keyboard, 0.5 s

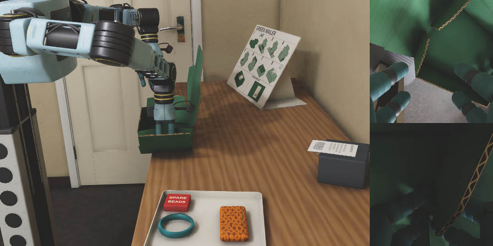R -83 517 1232, -2 100 -8, 4 -8 -100, 0, tips 19 -5 129, 19 11 125, -19 6 125, -19 -10 129. L -129 376 1460, 2 97 -25, 59 -22 -78, 47, tips 19 32 131, 19 -32 131, -19 -32 131, -19 32 131. Base. Camera 534, -2 34 94, 100 5 0

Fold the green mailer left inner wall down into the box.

L> a12 f13 w66 k9 e23 l9 x1
